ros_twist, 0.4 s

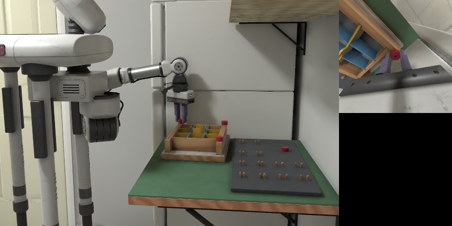R 468 368 969, 2 5 -100, -83 56 1, 24. Base. Camera 654 -1289 1303, -14 97 -18, 99 14 -1

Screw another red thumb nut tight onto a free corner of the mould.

twist: {linear: {x: 0.001, y: 0.002, z: -0.001}, angular: {x: 0.00, y: 0.07, z: -1.33}}
gripper: {position: 0.039}
cmd_vel: {linear: {x: 0.000, y: 0.000}, angular: {z: 0.000}}
